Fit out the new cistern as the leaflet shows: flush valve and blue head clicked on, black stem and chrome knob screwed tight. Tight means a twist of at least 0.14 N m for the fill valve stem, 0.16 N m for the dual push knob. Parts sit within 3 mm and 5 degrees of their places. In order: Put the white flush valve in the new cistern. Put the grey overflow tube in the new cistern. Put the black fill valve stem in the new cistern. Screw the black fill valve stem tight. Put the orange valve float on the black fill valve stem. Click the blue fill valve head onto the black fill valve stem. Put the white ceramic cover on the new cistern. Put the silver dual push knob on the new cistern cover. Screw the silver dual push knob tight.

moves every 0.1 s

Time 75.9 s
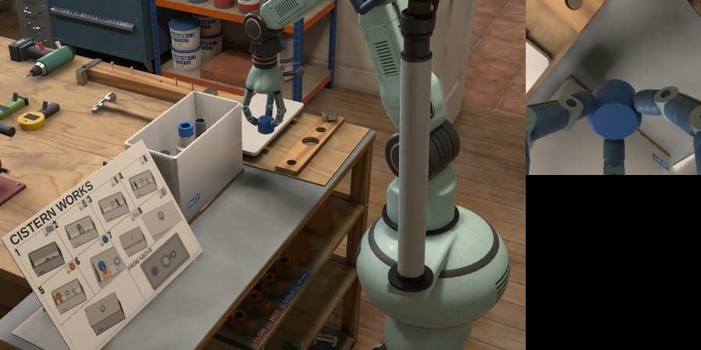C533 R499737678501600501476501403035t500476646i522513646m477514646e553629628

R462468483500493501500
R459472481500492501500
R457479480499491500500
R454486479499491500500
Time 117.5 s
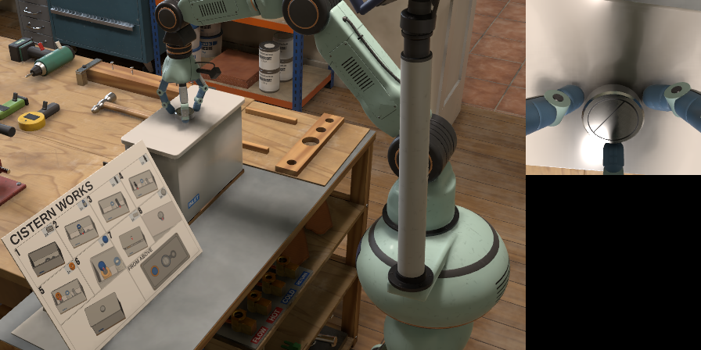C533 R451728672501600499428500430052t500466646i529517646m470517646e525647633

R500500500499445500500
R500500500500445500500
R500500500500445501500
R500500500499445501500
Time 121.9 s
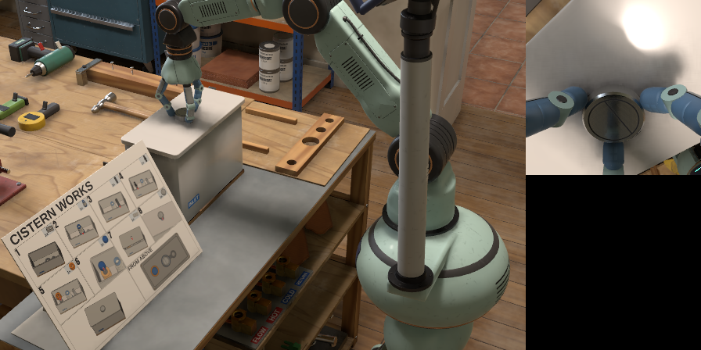C533 R451729672501600499600499497047t500468646i527517646m473516646e525646633

R500500500499447500500m498501500
R500501500499446501500
R500500500499446501500t500499500i501500500m499501500
R500500500499446500500
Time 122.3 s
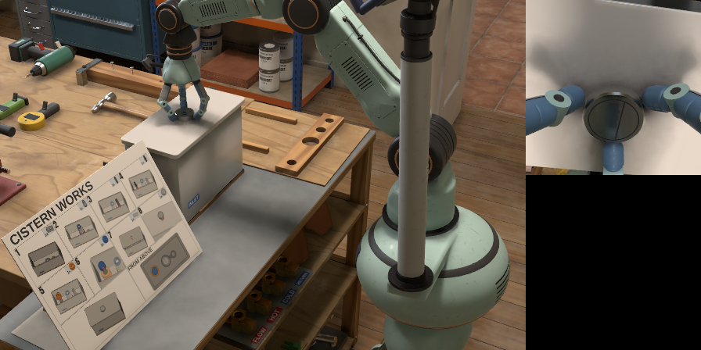C533 R451729672501600499571501570051t500467646i529517646m471517646e525647633

R500500500500445500500i501500500
R500500500499446501500
R500499500499446501500
R500500500499446500500
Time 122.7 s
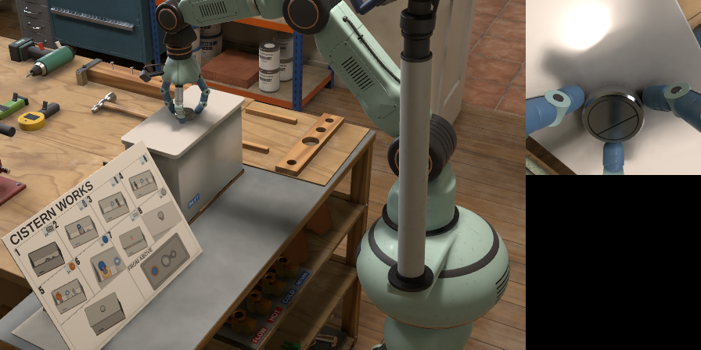C533 R451729672501600499497501600052t500466646i529517646m471517646e525647633

R500500500499446500500t500499500
R500501500499446500500
R500500500499445501500
R500500500499445501500
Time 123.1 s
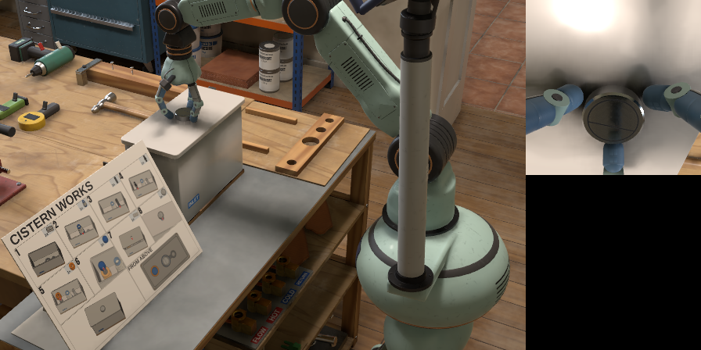C533 R451729672501600498426502567052t500465646i529517646m471517646e525647633

R500500500500445500500
R500500500500445500500
R499500500499446500500
R500500500499446500500
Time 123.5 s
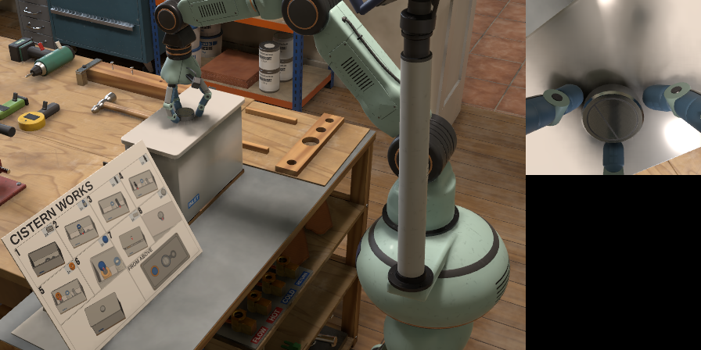C533 R451729672501600499400501492052t500465646i529517646m471517646e525647633

R500500500499446500500
R500500500499449501500
R500502500499469500500
R500504500500489500500
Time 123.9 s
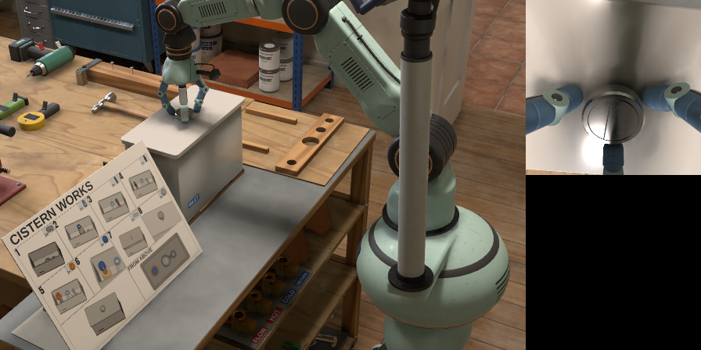C533 R451729672501600499422500438052t500465646i529517646m471517646e525647633

R500504500
Rm499501501
Ri501500501
hold
Rm499502502
R500500500i502500501
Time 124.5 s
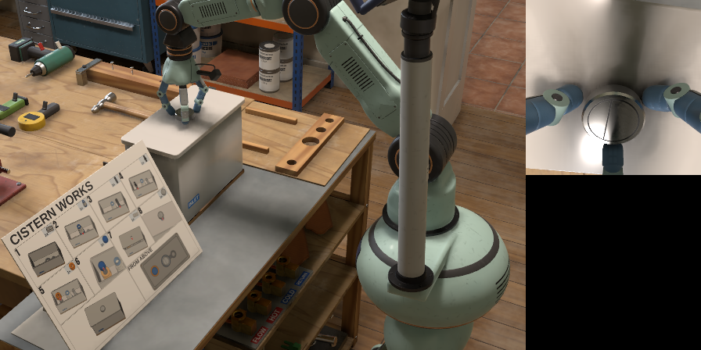C533 R451730672500600499422500437052t500465646i529517646m471516646e525647633

R500498500t500504500i497497500m503499501
Ri495497500m504498501
Rm505497500
Rt500504501i495498500m505497500
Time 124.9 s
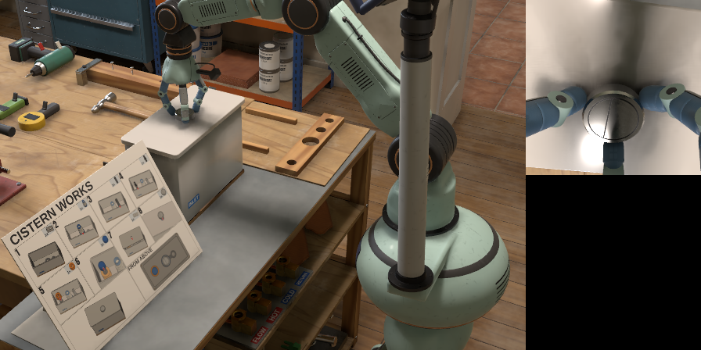C533 R451729672501600499422500438046t500469646i527515647m474515647e525647633

Rt500499500i500500499m503498499
R500500500t500504499i493496497m507496497
Rt500508497i487493495m512493495
Rt500512496i483490493m516491493
R500499500500504500500
R500499500500523500500
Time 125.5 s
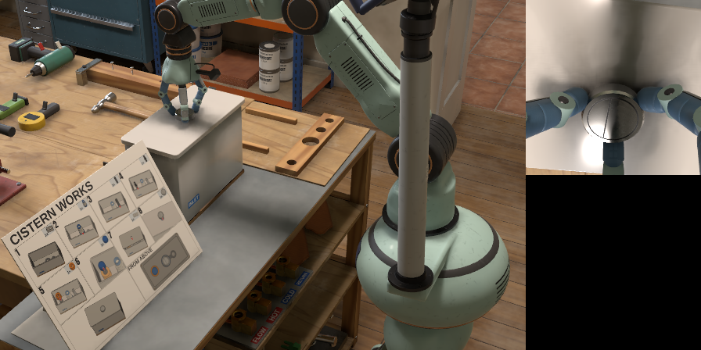C533 R451729672501600499421500439042t500470646i525514646m476514647e525647633

R500499500501543500500
R501499500501553499500i484492494
R501500500501555499500
R500500500501555500500
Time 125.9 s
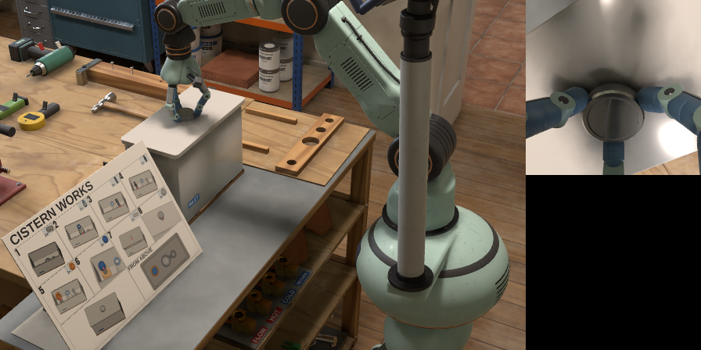C533 R451729672501600499400502506042t500470646i525514646m476514647e525647633

R500499499501555500500
R500499499501555500500
R500500499501555500500
R500500499501555500500
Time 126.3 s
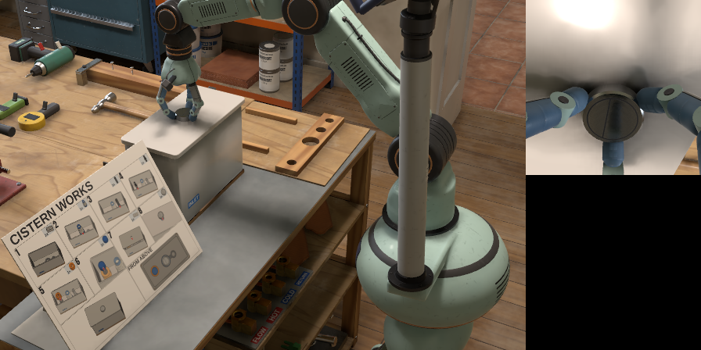C533 R451729672501600499437501578042t500470646i525514646m475514647e525647633

R500499499500554500500
R500500499500555499500
R500500499501555499500
R499500499501554499500
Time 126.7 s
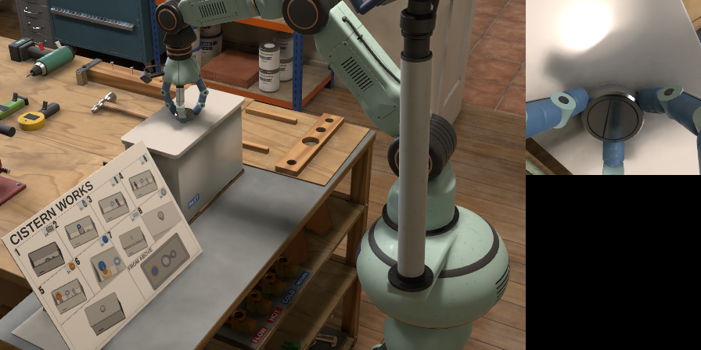C533 R451729672501600499513501599042t500470646i525514646m475514647e525647633

R499500499501552500500
R500500500501539500500
R499500500500525500500
R499500500500519499500t500511496m514488493
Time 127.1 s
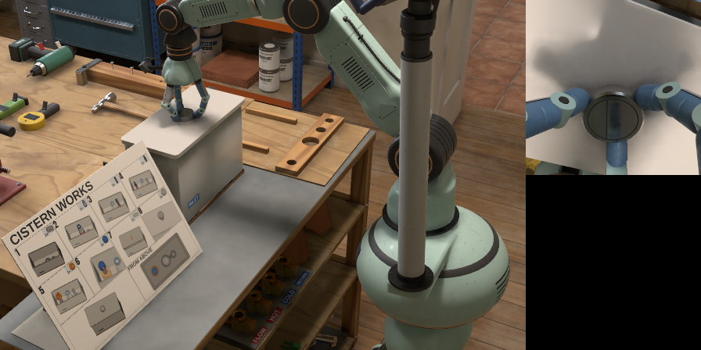C533 R451729672500600499566501575042t500471646i526511646m477518647e525647633

R500500499500517499500i483496494m513485493
R500499499500516500500m512484493
R500499499500516500500i482498494m511483493
R500499499500513500500
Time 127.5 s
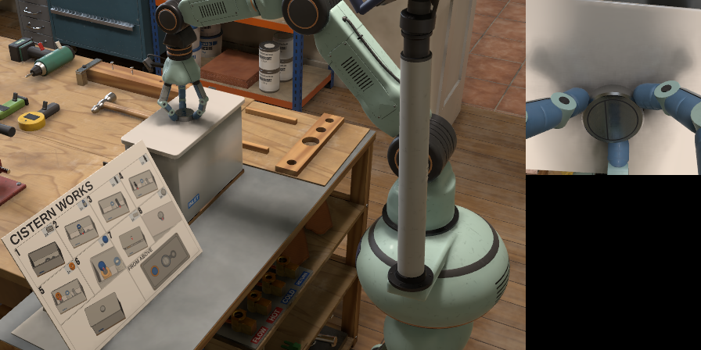C533 R451729672501600499582500557042t500471646i526510646m477518647e525647633

R500499499500509500500i482500494m511482493
R500499499500506500500i481500494m510481493
R500499499500506500500
R500499499500506500500
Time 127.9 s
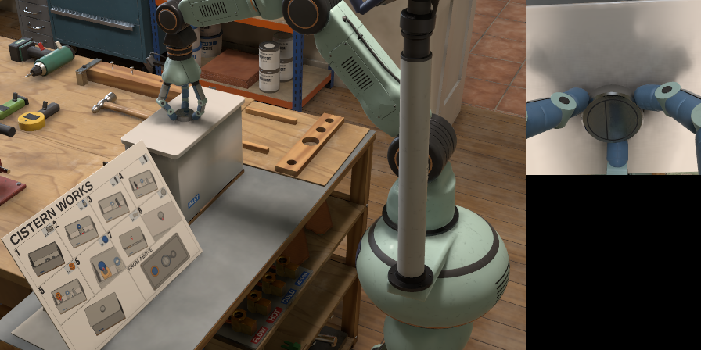C533 R451729672501600499588500548042t500471646i526512646m477517647e525647633

R499499499500506500500i482500494m510480492
R500500500500499500500
hold
R500500499
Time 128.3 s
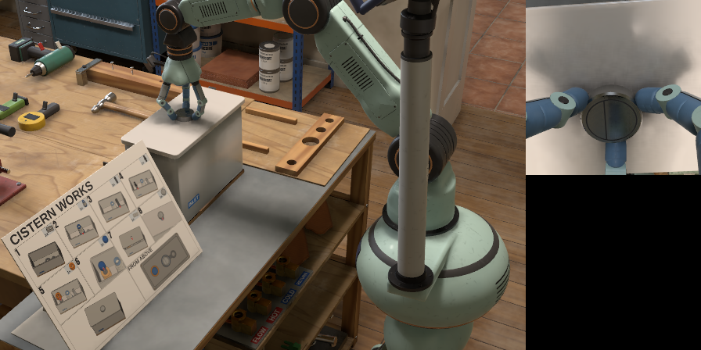C533 R451729672500600499588500547042t500470646i524513646m476516647e525647633

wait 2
Rt500509497i488497496m511486494
Rt500504499i495499499m504494498
R500500499500501500500t500499500i501500500m499500500
Rt500497500i502502500m497501500
R500500499t500495500i504503500m496502500
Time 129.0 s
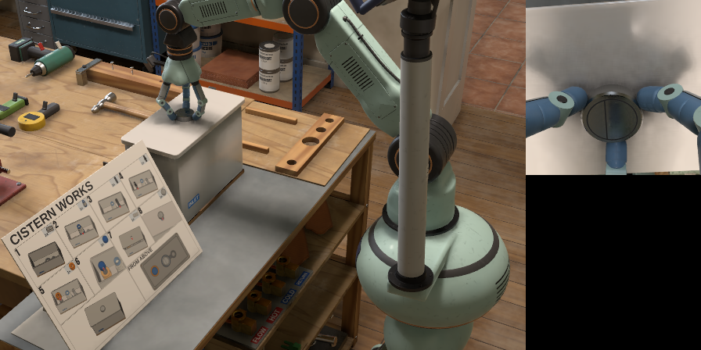C533 R451729672500600499588500547045t500469646i526514646m475518647e525646633

Rt500492500i507505500m492503500
Rt500495501i507505500m493502500
Ri504503500
R500499500t500496500i505503500m495501499
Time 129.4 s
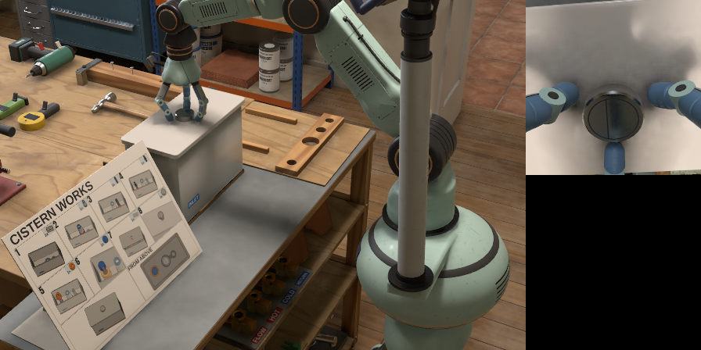C533 R451729672500600499588500547060t500462647i533519646m467520647e525646633

R500491500t500485500i513508500m486507500
R500480500t500481500i517509500m483509500
R504469498i514508500
R509462496
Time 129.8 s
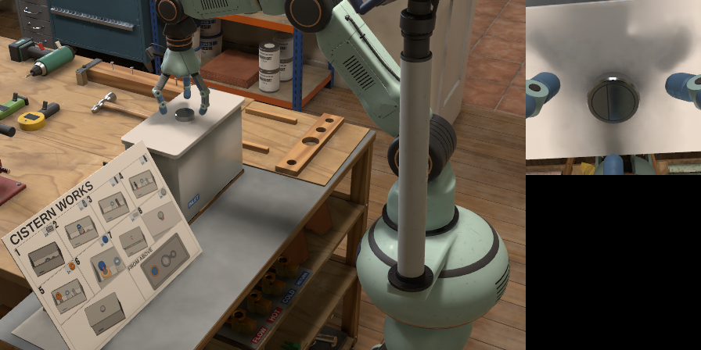C533 R451722671500600499588500547094t500445647i547527647m453527647e527645632

R517460491
R524464487t500499500
R528469484
R528474484
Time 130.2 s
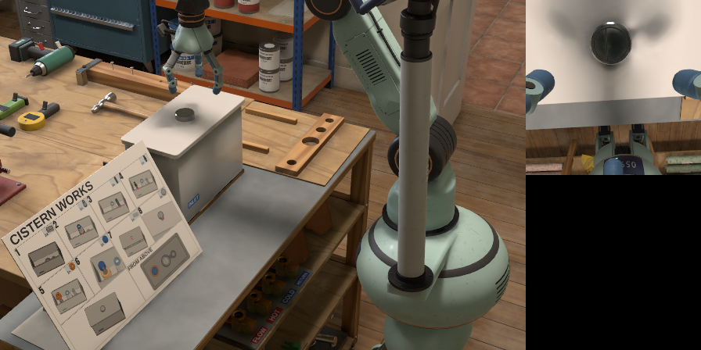C533 R461706666500600499588501547099t500442647i550529647m450529647e537636627

R523480487
R517486492
R509493496
hold
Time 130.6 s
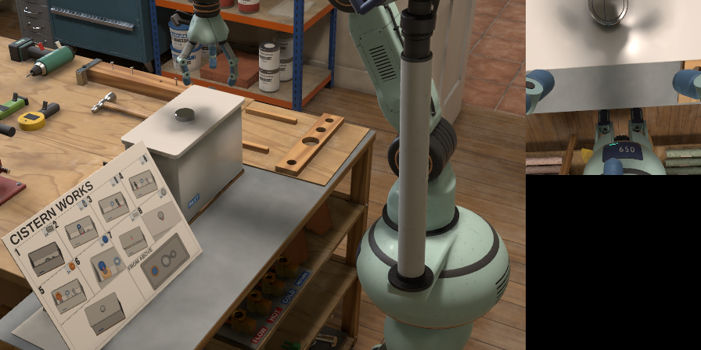C533 R469699662500600499588500547099t500442647i550529647m450529647e545631622

hold
R499500500
hold
hold
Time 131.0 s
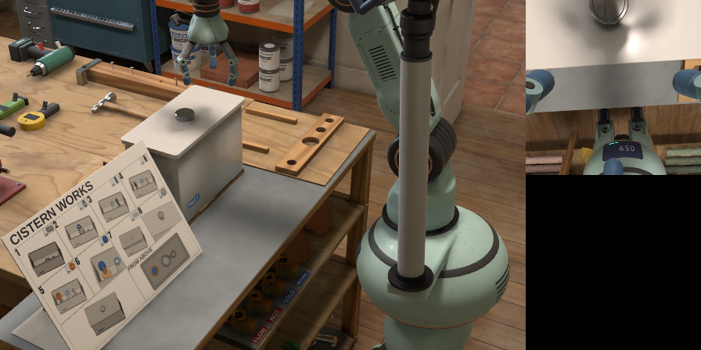C533 R468699662500600499588500547099t500442647i550529647m450529647e545631623

hold
hold
hold
hold
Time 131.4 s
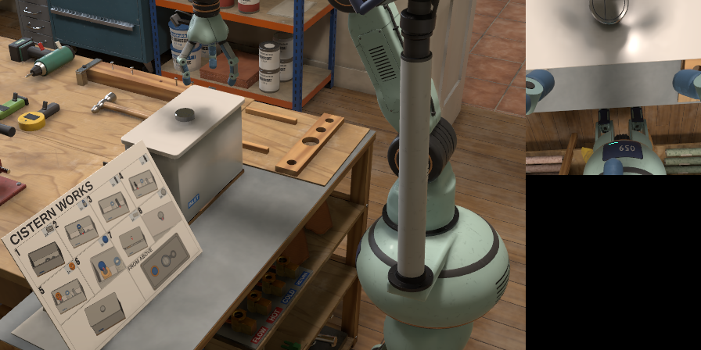C533 R468699662500600499588500547099t500442647i550529647m450529647e545631623

hold
hold
hold
hold
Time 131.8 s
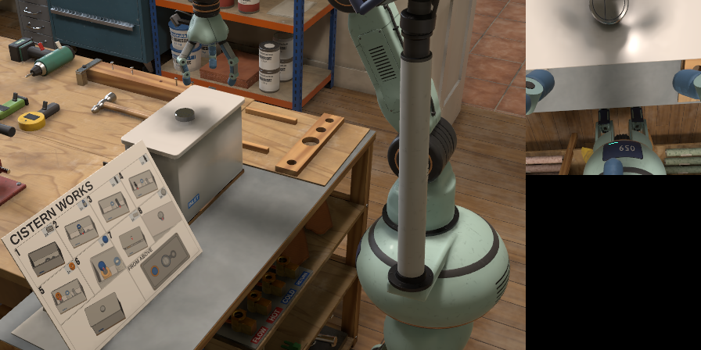C533 R468699662500600499588500547099t500442647i550529647m450529647e545631623

done
